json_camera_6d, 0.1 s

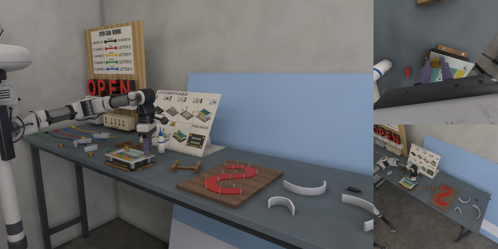R -159 109 1197, 2 98 22, -20 22 -96, 23. Base. Camera 406, -2 -98 -21
{"arm": {"position": [-0.159, 0.109, 1.197], "rotation": [0.979, 0.020, -0.201, -0.201, 0.216, -0.956], "gripper": 0.023}, "base": [0.000, 0.000, 0.000]}

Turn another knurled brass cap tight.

{"arm": {"position": [-0.159, 0.109, 1.197], "rotation": [0.991, 0.006, -0.134, -0.132, 0.217, -0.967], "gripper": 0.038}, "base": [0.000, 0.000, 0.000]}
